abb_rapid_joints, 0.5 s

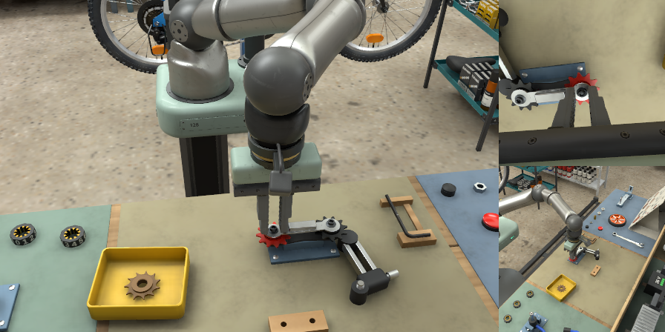R joints -47 70 -89 79 70 93 150, 635 76 931, 0 0 -100, -3 -100 0, 16. Torso joints 440. Base. Camera 1128 -21 1426, -78 10 -62, 13 99 -1
MoveAbsJ [-47.1,69.9,-89.5,78.5,70.3,93.3,150.0], vmax, fine, tool0;
g_MoveTo 16.3;
Set_torso [439.6];
Set_base [0.0,0.0,0.0];

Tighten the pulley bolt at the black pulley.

MoveAbsJ [-46.9,69.0,-89.4,77.4,69.4,94.0,140.5], vmax, fine, tool0;
Set_base [0.0,0.2,0.0];
